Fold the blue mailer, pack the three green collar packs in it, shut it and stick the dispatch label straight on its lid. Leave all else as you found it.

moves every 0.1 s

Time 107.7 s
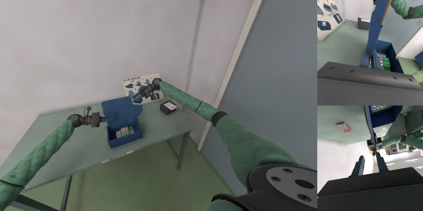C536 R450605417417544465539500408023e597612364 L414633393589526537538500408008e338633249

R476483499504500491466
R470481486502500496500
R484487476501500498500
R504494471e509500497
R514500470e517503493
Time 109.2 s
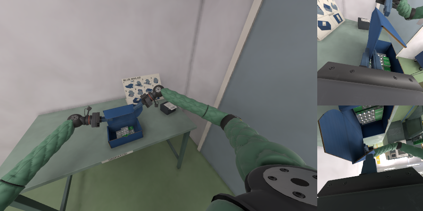C536 R457614399418547466539501408000e609613358 L414633394589526537539500408008e339633250

R539502523496500508500e515510487
R532511530496500509500
R522518533497500508500
R513523534497500507500
R506525534497500507500
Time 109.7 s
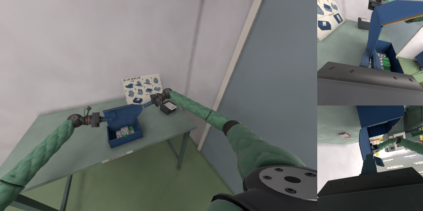C536 R470623417413532463539500408000e612620352 L414633394589526537538500408008e338633250

R492525529498500506500
R479522521498500504500e460515510
R467515502499500502500e464511509
R465506485e474510504
R484501474e494508497
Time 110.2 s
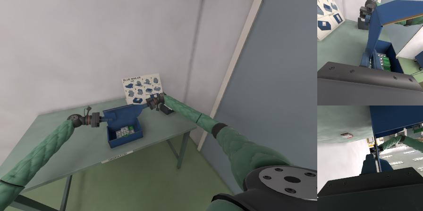C536 R457632419411526462539500408000e599628354 L414633393589526537538500408008e339633249

R507499471e513505491
R514498469e518504489
R508498467e514504490
R498499468e506505493
R489499469e498507496
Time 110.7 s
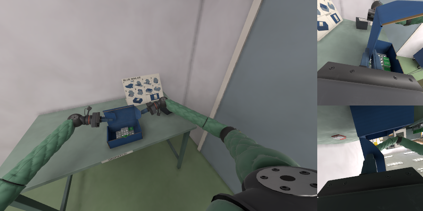C536 R459632404411526463538500408000e609629348 L414633393590526534536500407008e339633251

R480499472e489508500
R473499477e481508504
R469498486e473507508
R466498494e467507511
R467498505e463505513
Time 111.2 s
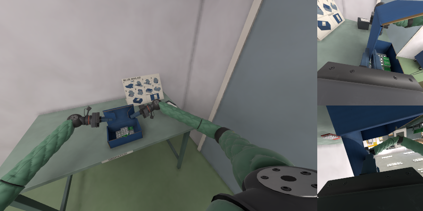C536 R445633397411526462539500408000e602632350 L414633393589526537538500407008e339633250

R470498512e463503514
R482498508
hold
R501498500
hold
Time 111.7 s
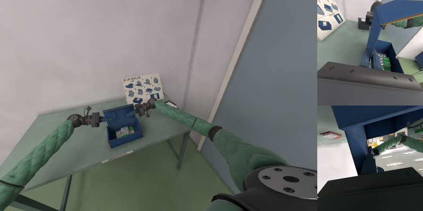C536 R438632400411526462539500408000e594632353 L414633393589526538539500408008e339633249

hold
hold
hold
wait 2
R516498491
R531498485
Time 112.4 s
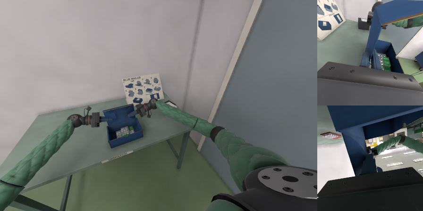C536 R443632398411526462539500408000e597632352 L414633393589526537539500408008e339633249

R539499489
R540499495e527497489 L502498499500500500516
R540500499e526494490
R539501499500500499540e526493490 L499499498500500500540
R530501494502503494540e526486494 L493499490
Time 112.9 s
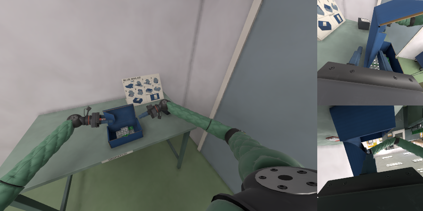C536 R463633396411528464538500407006e614629344 L413633393589526537539500408052e338633249

R521502488504507488540e527476500 L486499482500500500517
R517501485504509484540 L481498479
R516502484504509484540 L480498480500500500518
R517501486505509484533 L478499485
R518502486505509484500 L475499490e495496494
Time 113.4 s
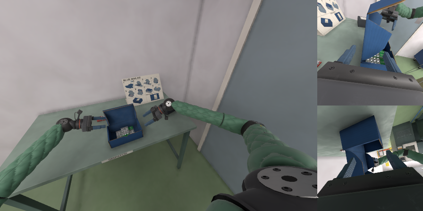C536 R473634389418555482521499402090e631613344 L403633384589526538539500408080e333632240

R514503484503510485500 L473499493e496495497
R510504482502512487500 L472498496499501499514e497495501
R503505479501514490500 L479499506493502499500
R497506477500516493500 L485500515487502500500
R493508475500517495500 L488500520483503499500
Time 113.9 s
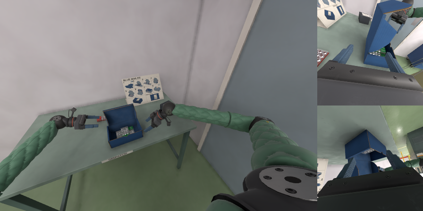C536 R475638378429570503495499400090e637605344 L391633388590530531536487408094e331627243

R493508475500517496500 L489501520482503499500
R493508474499518496500 L489500520482503500500
R492507474499519496500 L492500519483503500500
R491507475500519496500 L501500518483503500500e511484542
R491508477501518498500 L514501517483502500500e514487541
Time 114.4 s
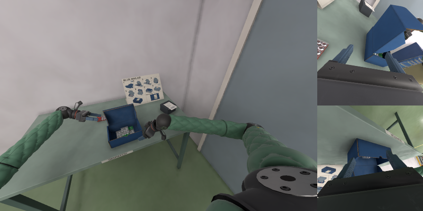C536 R471643365439575525462500408090e630616343 L388634399592536515531456415094e335619262

R488507482502517501500 L528503517483502500500e520492542
R484507488504516504500 L539504517483503499500e525495544
R481507492506516506500 L544504517483503499500e528496544
R480507494507516507500 L546504517483503500500e531497544
R479506495508515508500 L546504517483503500500e533496544
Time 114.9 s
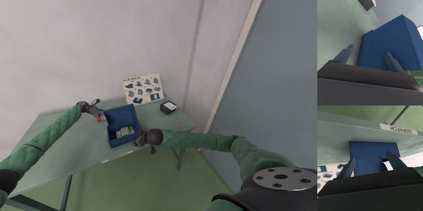C536 R461648360443566550435502424090e616636337 L410638408593537497526430433094e346616281

R479507495508515508500 L543502516484502500500
R479507495508515508500 L526501508490501500500
R479506495508516508500 L509499502
R478506495508516508500e462535478
R477506497509515508500
